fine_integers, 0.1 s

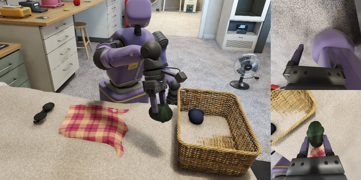R 580 -226 767, 37 -3 -93, 28 -95 15, 37. L 250 194 383, 0 0 -100, 0 -100 0, 68. Camera 978 -605 1148, -70 50 -51, 57 82 2
58043,-22630,76706,29618,4592,5590,3739,25049,19436,38345,-31382,0,-3,6800

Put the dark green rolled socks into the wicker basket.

58512,-19492,77045,30415,2571,6092,2852,25056,19425,38341,-31391,0,-3,6800
